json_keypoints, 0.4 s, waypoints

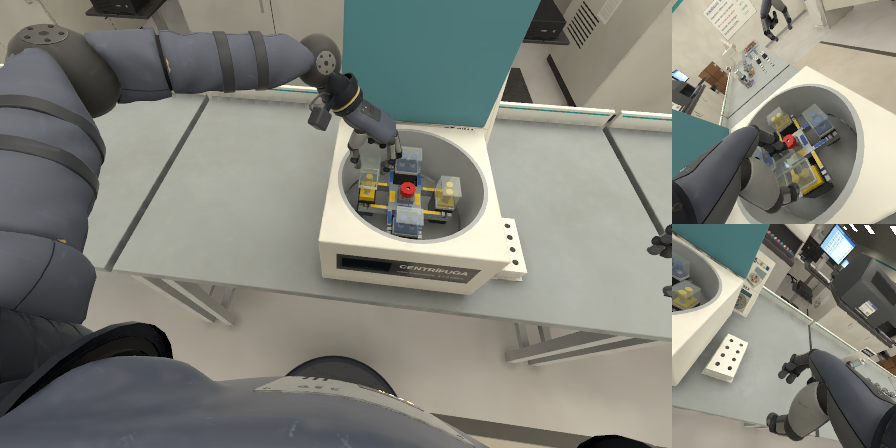R 376 -422 279, 0 0 -100, 99 -15 0, 50, tips 15 14 124, 24 78 125, 6 80 125, -10 41 66, -22 39 59. L 539 29 225, 0 0 -100, -7 100 0, 35, tips 15 -21 124, 24 -71 125, 6 -71 125, -10 -42 56, -22 -42 51. Base. Camera 117 14 664, 51 11 -85, 21 -98 0
{"right": {"points": [376.1, -422.2, 399.2, 341.1, -417.0, 279.3, 410.4, -427.6, 279.1], "thumb": [14.8, 13.9, 124.2], "index": [24.0, 78.4, 124.8], "middle": [6.1, 79.6, 124.9], "ring": [-10.2, 40.7, 65.7], "little": [-21.6, 38.6, 59.2]}, "left": {"points": [539.6, 28.9, 345.5, 537.4, 56.3, 225.5, 541.1, 1.8, 225.4], "thumb": [15.3, -21.3, 124.2], "index": [23.9, -70.8, 125.4], "middle": [5.9, -71.0, 124.6], "ring": [-9.8, -42.3, 56.2], "little": [-22.1, -42.2, 50.7]}, "base": [0.0, 0.0, 0.000]}

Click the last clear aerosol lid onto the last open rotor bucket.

{"right": {"points": [376.0, -421.9, 399.3, 341.0, -416.7, 279.4, 410.3, -427.4, 279.2], "thumb": [14.9, 13.3, 124.2], "index": [23.9, 78.6, 124.9], "middle": [6.1, 79.7, 124.9], "ring": [-10.3, 40.7, 65.1], "little": [-21.3, 38.5, 59.0]}, "left": {"points": [539.9, 28.9, 335.0, 538.2, 48.7, 215.1, 541.0, 9.2, 215.0], "thumb": [17.1, -41.6, 119.0], "index": [22.7, -59.5, 123.0], "middle": [5.6, -61.0, 121.5], "ring": [-9.8, -42.5, 56.0], "little": [-21.8, -42.2, 50.6]}}
